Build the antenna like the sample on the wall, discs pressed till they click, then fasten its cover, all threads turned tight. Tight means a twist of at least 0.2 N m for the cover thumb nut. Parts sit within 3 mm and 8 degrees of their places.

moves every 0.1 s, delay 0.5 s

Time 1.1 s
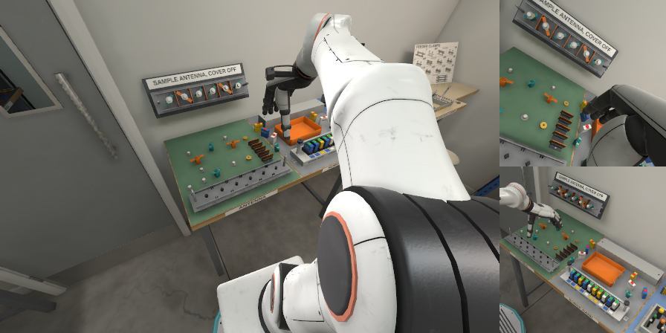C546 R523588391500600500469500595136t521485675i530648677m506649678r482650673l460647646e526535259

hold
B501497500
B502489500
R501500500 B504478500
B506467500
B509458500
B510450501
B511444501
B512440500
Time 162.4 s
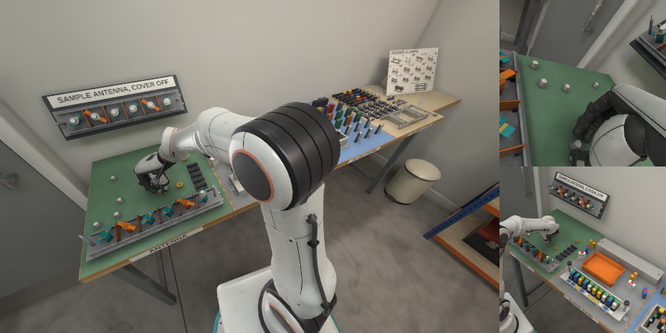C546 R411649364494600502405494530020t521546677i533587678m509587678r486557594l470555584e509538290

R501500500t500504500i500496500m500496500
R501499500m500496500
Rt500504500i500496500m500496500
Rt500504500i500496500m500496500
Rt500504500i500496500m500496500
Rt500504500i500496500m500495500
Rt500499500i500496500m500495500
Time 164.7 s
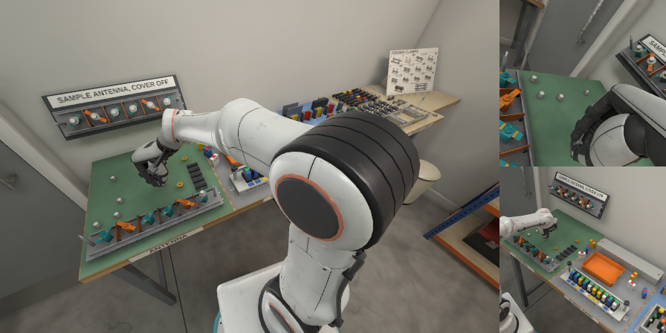C546 R422628357493600503406492534003t522554676i533577678m509578678r486558584l470558576e527534272

R506509496r500502499
hold
hold
hold
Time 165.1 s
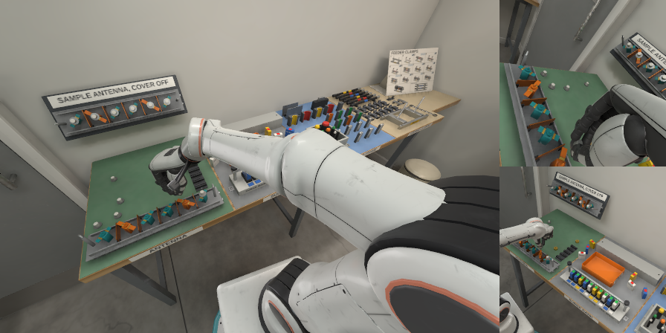C546 R441627345492600504409491541003t522554676i533577678m509578678r486559580l469559573e540536255

R501502501499500501500
R501504502498500502500
R501506501
R501506500
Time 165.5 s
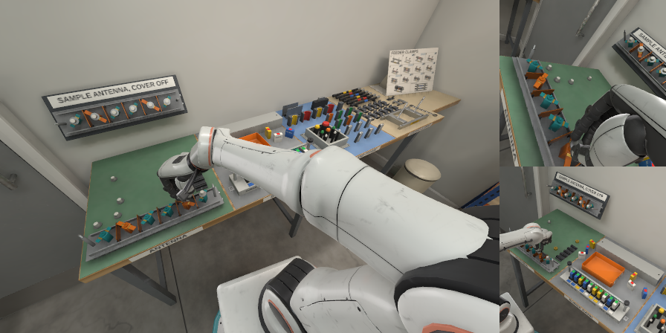C546 R444630343494600503409493542003t522554676i533577678m509578678r486561580l469559572e540536254

R501506500
R501505500m500494497
hold
hold
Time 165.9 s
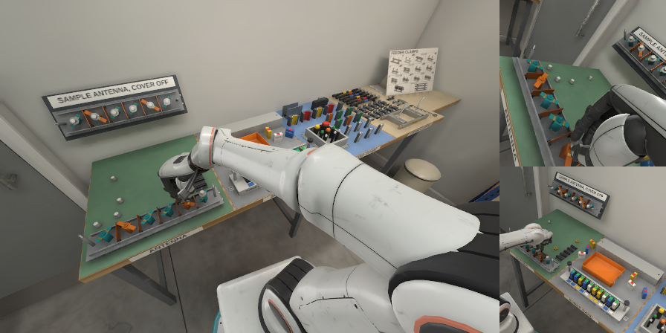C546 R444631343493600502409493542003t522554676i533577678m509578678r486561580l469559572e539536255

R500505500
R500509500
R501512499
R502515499
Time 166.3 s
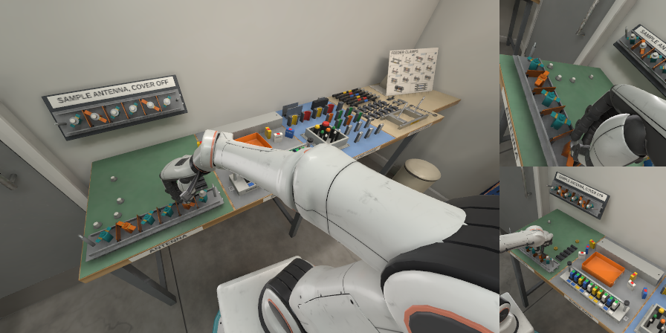C546 R444634344493600501409493542003t522554676i533577678m509578678r486561580l469559572e538536256

R502516499
R502516499
hold
hold
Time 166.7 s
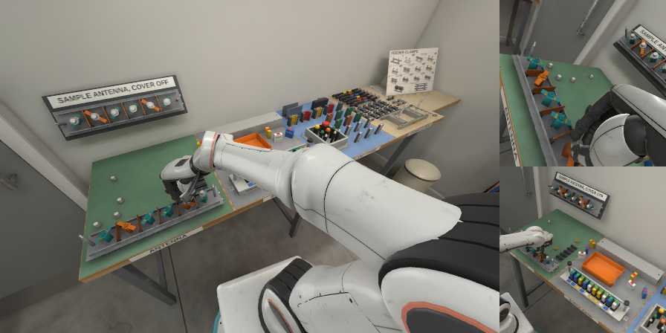C546 R444635344492600502410492542003t522553676i533577677m509577677r486561580l469559572e538536256

R502511499
R502505499
R502499499
R502495499
R501495499
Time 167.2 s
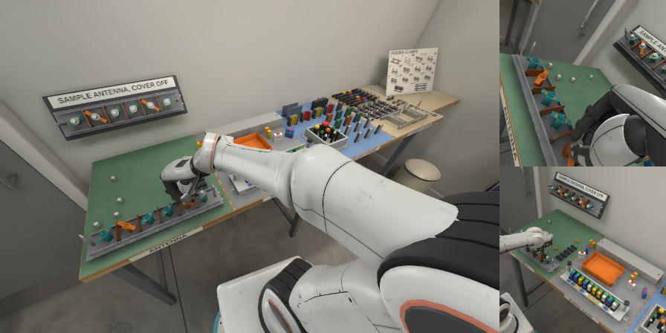C546 R443635344492600502410491542003t522553676i533577677m509577676r486561580l469559572e538536257

hold
hold
hold
R501501500t500505498i500498499m500498499
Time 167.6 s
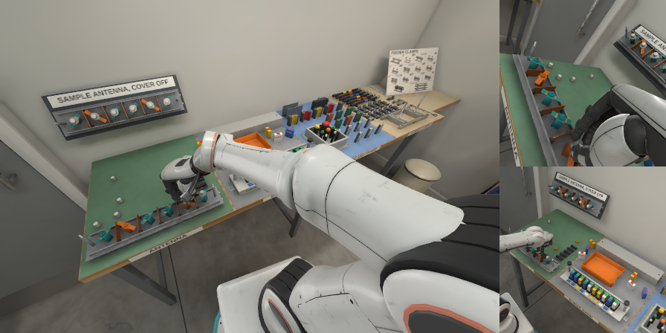C546 R444634343493600501409493542003t522553676i533577677m509577677r486561580l469559572e539536256

R501502500t500501500i500501500m500499500
R501502500t500499500m500501500
R500499500t500499500i500502500m500502500
R500490500t500498500i500502500m500503500
R497481501t500498500i500503500m500503500
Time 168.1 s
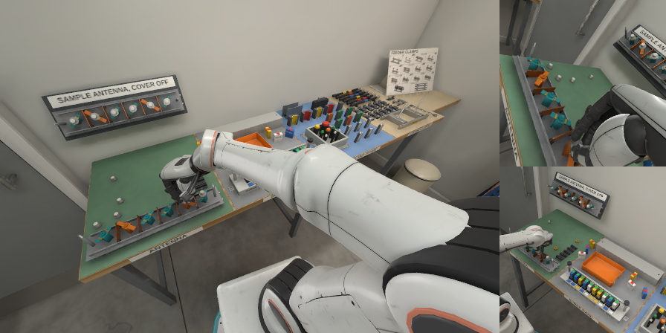C546 R444633343493600501409493542003t522553676i533577677m509577677r486561580l469559572e539536255

R479481504500499500500t500494500i500507500m500508500r500497504l500498504
R459488507500498499500t500496500r500495505
R446495510500497499500t500497500i500505501m500505501r500498508l501497505
R440498511500496500500r500499505l501499507
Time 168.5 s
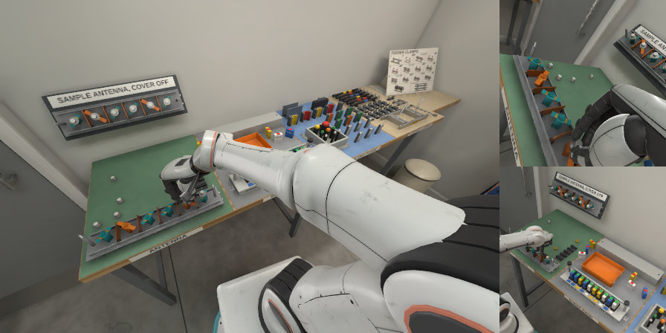C546 R444633343493600501409493542008t522551677i534579677m509579677r486561580l469559572e539536255

R439499511501496501500r500500504
R439499510501497501500r500500503l501500505
R439499510501497502500r500500503
R440500510501497502500r500500503
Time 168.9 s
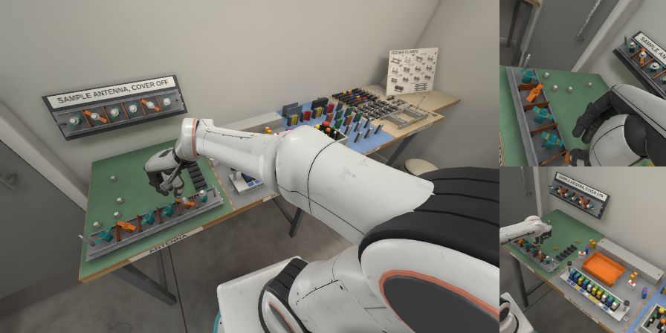C546 R432627346494600501409494540019t521546677i534586677m509587677r486557584l469557576e536535261

R442504510501497502500r500500503l500500501
R447511509501497502500
R461525507501498502500
R476535504501499502500
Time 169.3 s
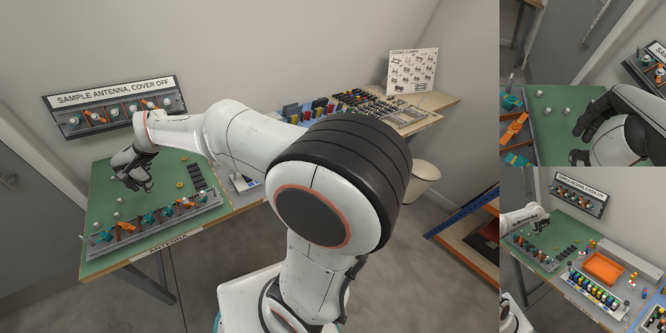C546 R402627351496600501406496534021t521546677i534587678m509587678r486557591l470556583e514535281

R490534502
R498525500
R501513499
hold
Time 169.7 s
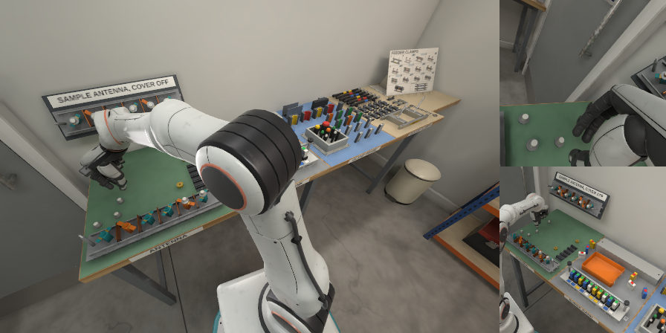C546 R379633355496600501405496530021t521546677i534587678m509587678r486557593l470556584e497542292

hold
hold
R500505496
R499510493
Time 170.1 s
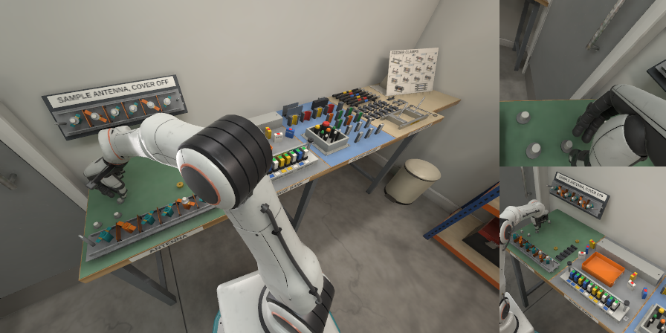C546 R376644356495600501405495530021t521545677i533587678m509587678r486557593l470556584e492545295

R500513493500500501500
R500511497
R501506499
R501501499
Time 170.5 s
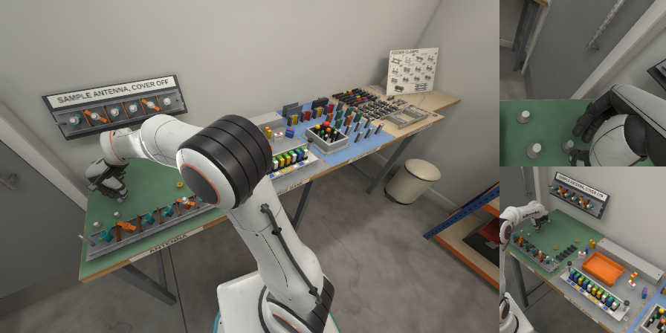C546 R376645355495600502405494530021t521545677i533587678m509587678r486557593l470556584e492545295

hold
hold
R501500500t500502500i500496500m500497500
R501499500t500505500i500494500m500495500
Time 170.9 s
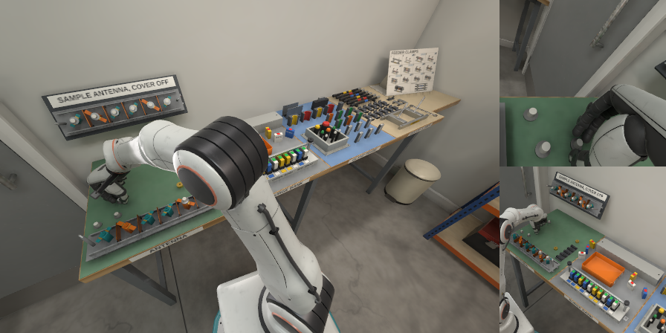C546 R375650354494600502405494530021t522545677i533587678m509587678r486557593l470556584e491545295

Ri500494500m500495500
Rt500505500i500493500m500495500
Rt500504500i500494500m500495500
Rt500505500i500493499m500494500
Rt500500499m500494500
R501499499t500503499i500497499m499499499
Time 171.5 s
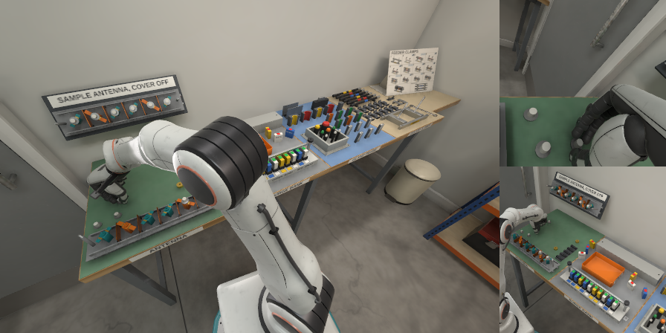C546 R375650354494600502405494530012t521549677i534582679m509583678r486557593l470556584e491545295

Rt501508497i499498499m499499498r500501498l500500498
Rt501513497i499497499m499498498r500500496l501500496
R501497500m500496498r500500496l501501496
R502489500t501509497i499495498r500500496l501501496
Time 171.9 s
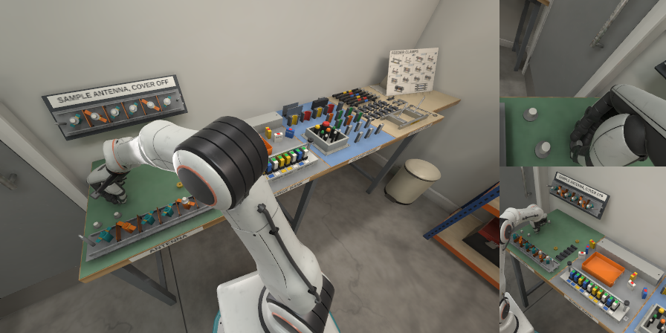C546 R375649354494600502405493530004t521551677i534575678m510578679r486557593l470556584e491545295

R503477499m500495498r500500496l501501497
R507462497r500501496l501501497
R515454495500501500500r500501496l500501497
R532458490500502500500
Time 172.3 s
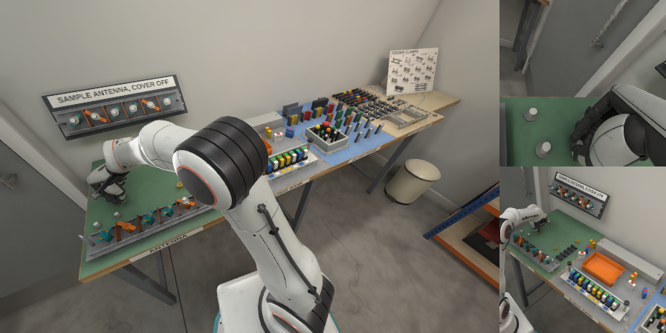C546 R375649354494600502405494530002t522554676i534576678m509579678r486557590l470556581e491545295

R547470485500503499500r499501496l500501497
R555485482500503499500
R558496482500504499500t500509498r499501497l500501497
R559501481499504499500
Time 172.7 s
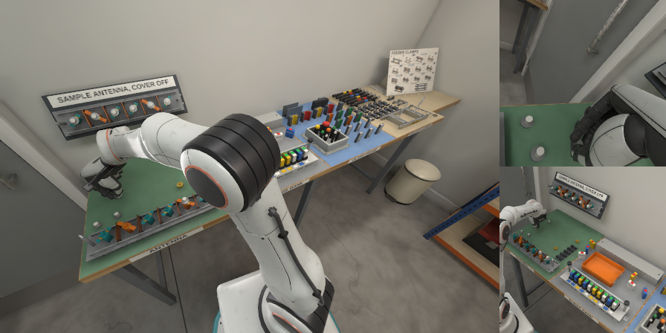C546 R378635353493600502405493531002t522554676i534575678m509578678r486558585l470558577e498541291

R560500481499504498500r500502498
R558500482499504498500
R553502483499503498500
R538507488499502498500
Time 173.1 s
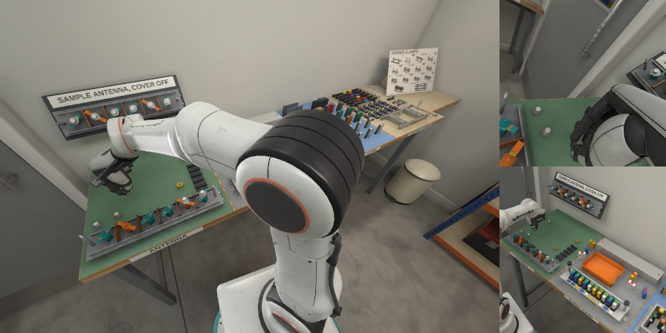C546 R397627347493600503407492535002t522554676i534575678m509578678r486559582l470559574e512536282

R522511494
R510509498
hold
hold
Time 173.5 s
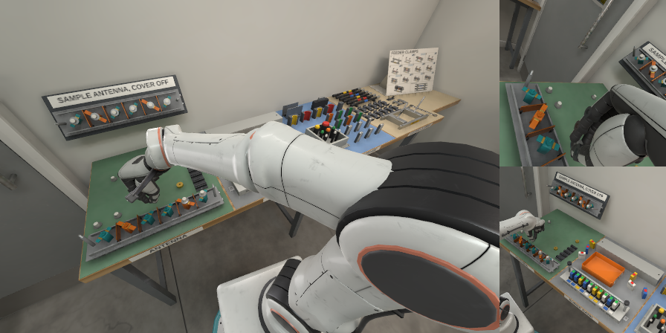C546 R424627338492600503409492541002t521554676i534575678m509578678r486560580l469559572e537535263

hold
hold
hold
hold
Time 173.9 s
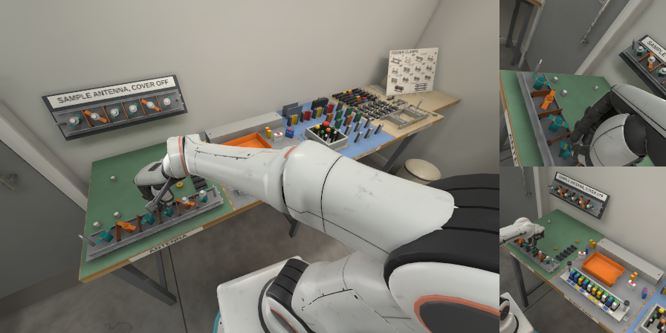C546 R430630336494600503409493542002t521554676i534575678m509578678r486560580l469559572e540535260

R500500501
hold
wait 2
R501501500499500501500
R501504501498500502500
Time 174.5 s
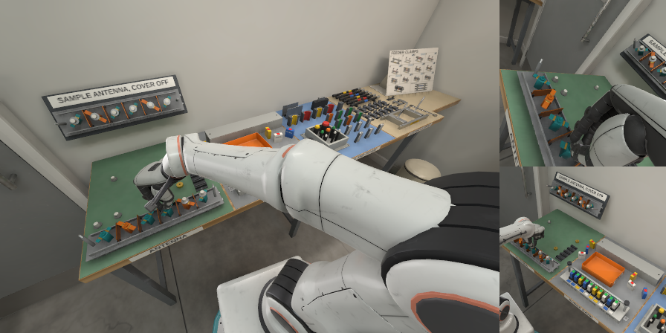C546 R430630336494600502409494542002t521554676i534575678m509578678r486560580l469559572e539535260

R500505501
R500505501
R501505500499500500500
R501505500
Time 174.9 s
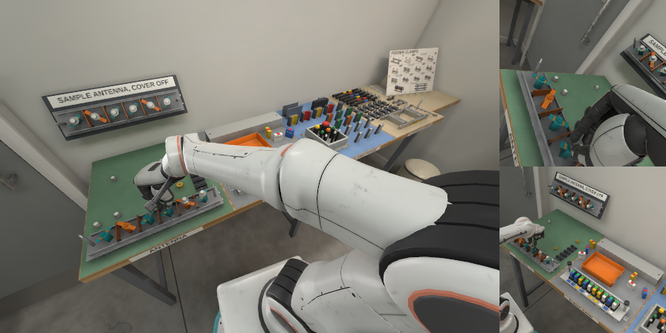C546 R430631336494600502409494542002t521554676i534575678m509578678r486560580l469559572e539535260

R501503500
R501501499
hold
hold
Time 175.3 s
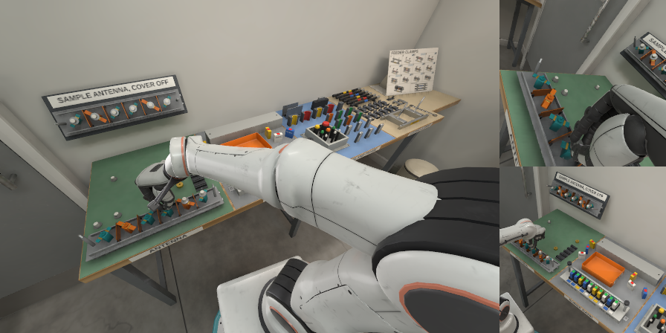C546 R430633336493600501409493542002t521554676i534575678m509578678r486560580l469559572e538535261

R501505500
R501509500
R501512500
R501515500
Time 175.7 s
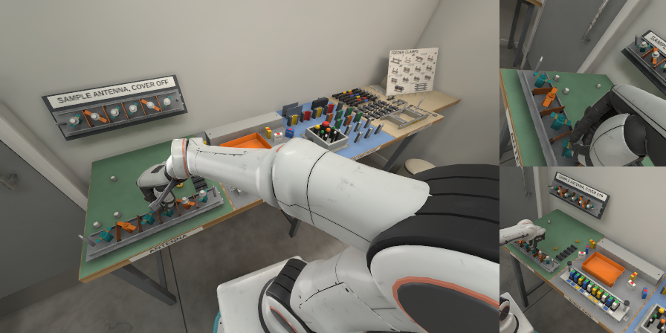C546 R430634336493600500409493542001t521554676i534575678m509578678r486560580l469559572e537535262

R502516499
R502517499
hold
R502516499
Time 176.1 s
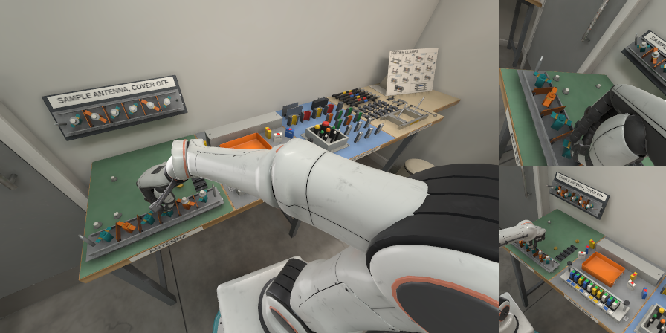C546 R429635337492600500410493542001t522553676i534574678m509577677r486560580l469559572e537535262

R502511499
R502505499
R502500499
R501495499
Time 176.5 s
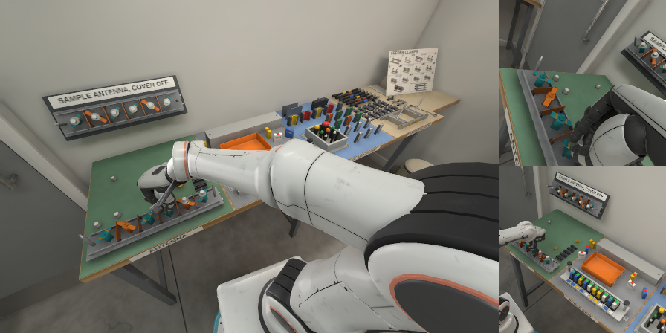C546 R429635337491600501410492542001t521553677i534574677m509577676r486560580l469559572e537535262

R501495500
hold
hold
hold
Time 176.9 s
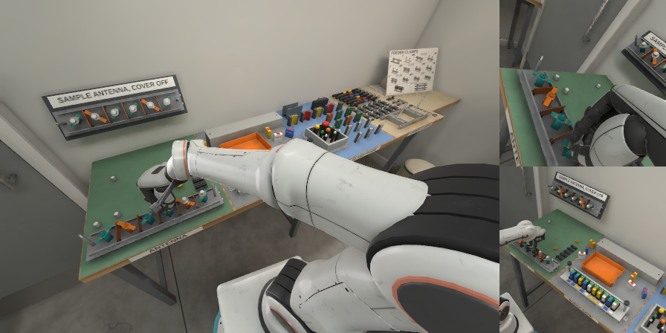C546 R430634336492600500409493542001t521553676i534574678m509578677r486560580l469559572e537535262

hold
hold
R500499499
hold
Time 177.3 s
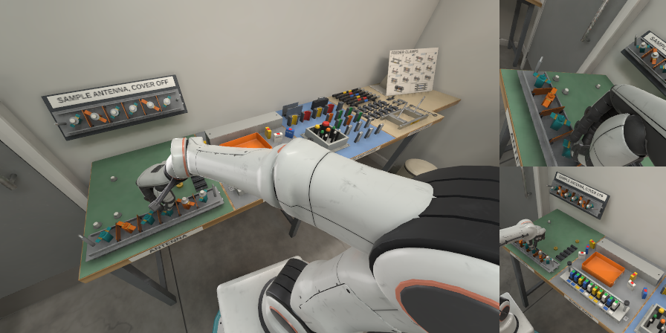C546 R430633336493600500409493542001t521553677i534574678m509578677r486560580l469559572e538535261

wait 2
R501501500t500505499i499498499m500498499
R501503500t500499500i500499500m500499500
Ri500501500m500501500
R501499499t500499500i500502500m500502500
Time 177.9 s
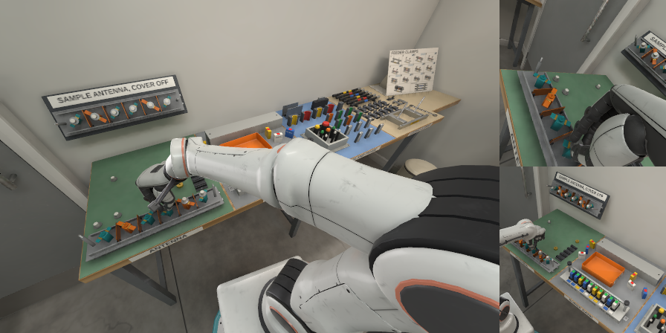C546 R430633336493600500409493542001t521553677i534574678m509578677r486560580l469559572e538535261

R501490499t500499500i500503500m500503500
R498482500t500498500i500503500m500503500
R482482502500496500500t500493499i501512500m500509500r500500504l500498504
R464486504501491500500t500494500i500510500m500507501r500498505
R451493506501489499500t500497500r500496506l501497505
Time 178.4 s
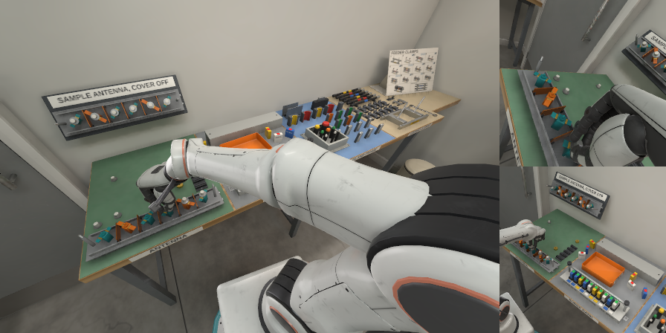C546 R430634336493600500409494542004t521551677i534575678m509578677r486560580l469559572e538535262

R445497505501488500500r500498508l501499506
R443499505501487501500i499500500
R443501505501487501500r500501505l500500504
R447507505501488501500r500500503
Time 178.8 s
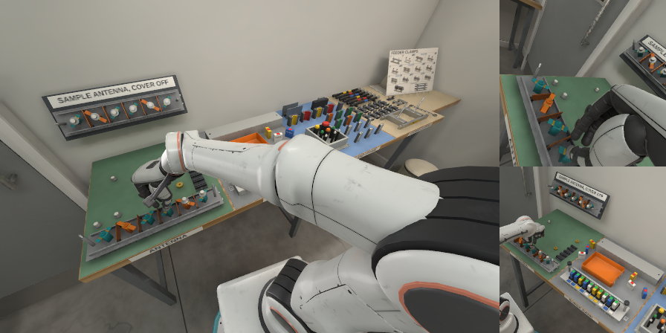C546 R424628337493600500408493538016t521547676i535584678m509585677r486560582l469558574e533534266

R452515504501489502500r500500503l501500502
R466526504500492503500l501500502
R481534502500495502500
R492532501
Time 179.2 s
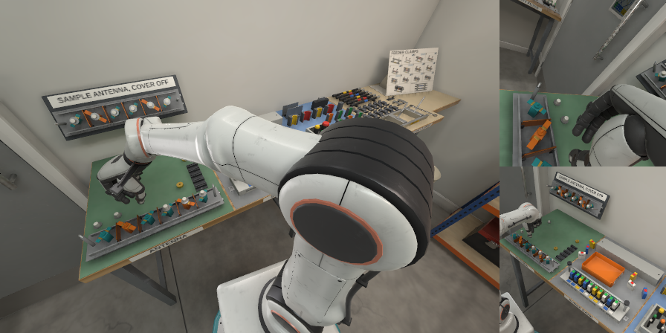C546 R400627339495600500402495520021t521545677i534588678m509588678r486557591l469556581e514535280

R498523499
R502511499
R502503500
hold
